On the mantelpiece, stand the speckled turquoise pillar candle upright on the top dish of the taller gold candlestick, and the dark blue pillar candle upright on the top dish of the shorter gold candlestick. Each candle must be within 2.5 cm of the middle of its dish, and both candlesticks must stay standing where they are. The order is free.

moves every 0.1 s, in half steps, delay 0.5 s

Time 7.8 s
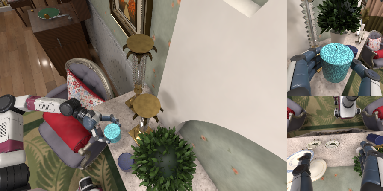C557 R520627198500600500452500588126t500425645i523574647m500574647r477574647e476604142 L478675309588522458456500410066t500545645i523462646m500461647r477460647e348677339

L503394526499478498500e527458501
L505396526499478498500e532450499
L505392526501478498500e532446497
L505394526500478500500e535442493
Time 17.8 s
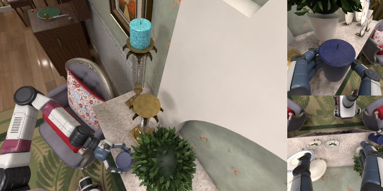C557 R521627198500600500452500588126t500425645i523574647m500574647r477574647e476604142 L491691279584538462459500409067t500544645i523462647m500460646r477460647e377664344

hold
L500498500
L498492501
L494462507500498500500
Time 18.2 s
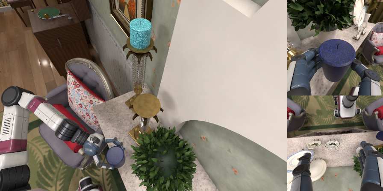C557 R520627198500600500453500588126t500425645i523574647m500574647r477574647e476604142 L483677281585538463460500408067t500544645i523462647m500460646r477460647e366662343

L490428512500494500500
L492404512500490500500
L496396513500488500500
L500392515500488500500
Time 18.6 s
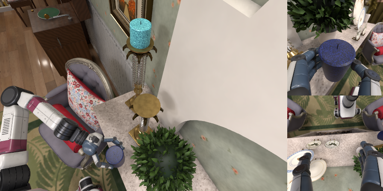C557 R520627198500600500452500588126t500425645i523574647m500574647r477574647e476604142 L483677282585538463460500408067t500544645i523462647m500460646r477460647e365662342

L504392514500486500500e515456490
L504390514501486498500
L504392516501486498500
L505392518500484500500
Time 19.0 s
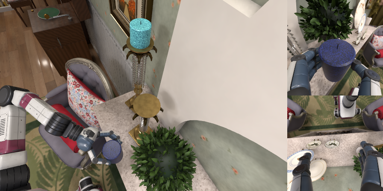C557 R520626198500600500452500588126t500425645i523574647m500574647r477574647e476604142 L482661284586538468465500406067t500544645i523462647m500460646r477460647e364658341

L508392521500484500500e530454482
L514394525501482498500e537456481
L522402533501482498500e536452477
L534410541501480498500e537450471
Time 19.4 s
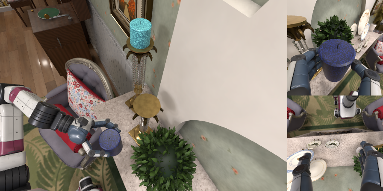C557 R520627198500600500452500588126t500425645i523574647m500574647r477574647e476604142 L483637288589538476474500403067t500544645i523462647m500460646r477460647e367648338

L548426549501480498500
L568452559501480498500
L579474566501480498500
L579496566501482498500
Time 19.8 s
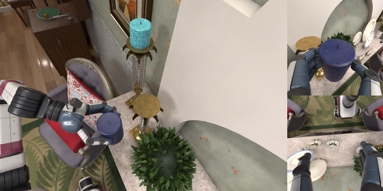C557 R521627198500600500452500588126t500425645i523574647m500574647r477574647e476604142 L485615293591539487486500401067t500544645i523462647m500460646r477460647e373637334

L572510560501486498500e550498493
L562518545501490498500e544506500
L548518528501494498500
L525512513
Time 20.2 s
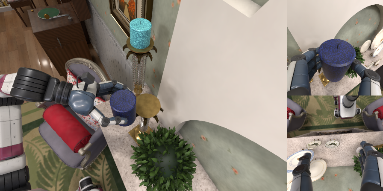C557 R521627198500600500452500588126t500425645i523574647m500574647r477574647e476604142 L497601305592539500500500400067t500544645i523462647m500460646r477460647e382627328

hold
hold
L500500500500498500500
L500500500
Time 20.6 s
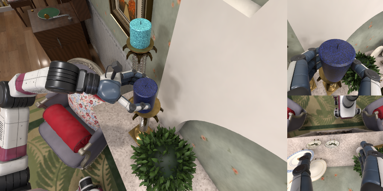C557 R521627198500600500452500588126t500425645i523574647m500574647r477574647e476604142 L512603316592539508509500400067t500544645i523462647m500460646r477460647e393625325

hold
hold
L499510502
L501520502
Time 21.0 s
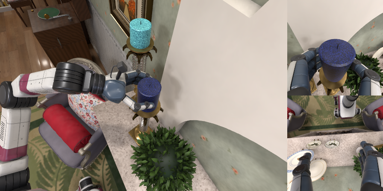C557 R520627198500600500453500588126t500425645i523574647m500574647r477574647e476604142 L514604317592538509510500400067t500544645i523462647m500460646r477460647e395626325

L501520502
L500514500
L498506499
hold
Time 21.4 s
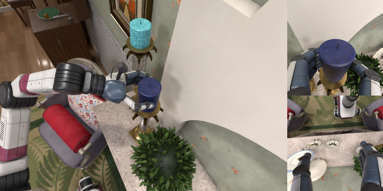C557 R520627198500600500452500588126t500425645i523574647m500574647r477574647e476604142 L514605317592538510510500401067t500544645i523462647m500460646r477460647e395626325

hold
hold
Lt500486498i500507499m500508499r500508499
Lt500499500i500500501m500500501r500500501
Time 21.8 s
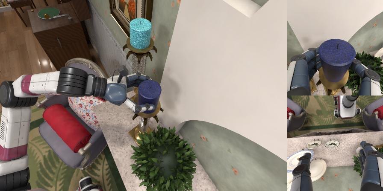C557 R520627198500600500452500588126t500425645i523574647m500574647r477574647e476604142 L514608317592538510510500401067t500544645i523462647m500460646r477460647e394627326

L500500500t500501500i500498500m500498500r500498500
Lt500502500i500497500m500497500r500497500
Lt500503500i500497499m500497499r500496499
Lt500506500i500491500m500493500r500494500
Lt500503500i500496500m500498500r500499500
L492498500t500508500i500490500m500491500r500492500
L480498498t500514500i500485500m500486500r500486500
L462496495t500512500m500486500r500486500
L445494495
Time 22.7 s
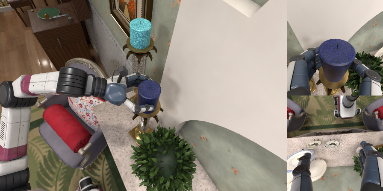C557 R520627198500600500452500588126t500425645i523574647m500574647r477574647e476604142 L514608317592538510510500401073t500547645i523459647m500457647r477456647e394627326

L429494492e450514515
L417494491t500502500e443520517
L413492492t500501500e442522515
L413492492e452526515
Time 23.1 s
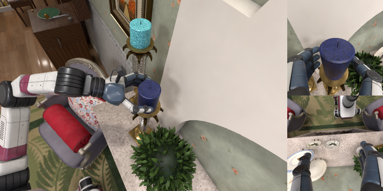C557 R521627198500600500452500588126t500425645i523574647m500574647r477574647e476604142 L512608317592538510510500401089t500555645i523448647m500448647r477448647e392627327

L424492491e463526514
L441494494e474522511
L464496496e488514507
L486500498
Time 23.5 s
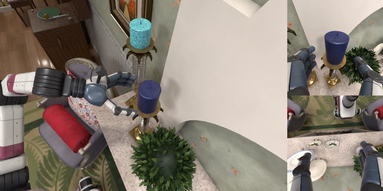C557 R520627198500600500452500588126t500425645i523574647m500574647r477574647e476604142 L498607316592538510511500401105t500562645i523439647m500439647r477440647e381630330

L498500499
hold
hold
hold
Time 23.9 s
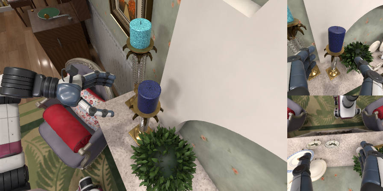C557 R520627198500600500452500588126t500425645i523574647m500574647r477574647e476604142 L481606314592538510511500401106t500563645i523439647m500439647r477439647e372635333

hold
hold
hold
hold
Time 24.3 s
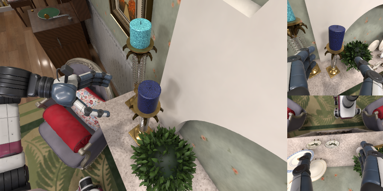C557 R520627198500600500452500588126t500425645i523574647m500574647r477574647e476604142 L479606314592538510510500401106t500563645i523439647m500439647r477439647e372636333

hold
hold
hold
hold
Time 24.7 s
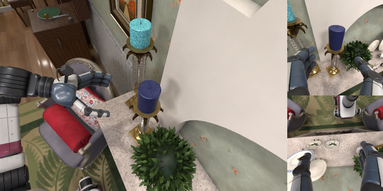C557 R520627198500600500452500588126t500425645i523574647m500574647r477574647e476604142 L479605314592538510510500401106t500563645i523439647m500439647r477439647e372636333

hold
hold
hold
hold
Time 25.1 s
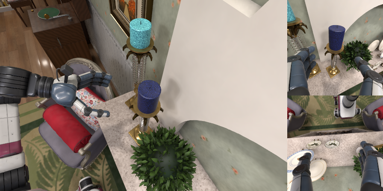C557 R520627198500600500452500588126t500425645i523574647m500574647r477574647e476604142 L479605314592538510510500401106t500563645i523439647m500439647r477439647e372636333

done
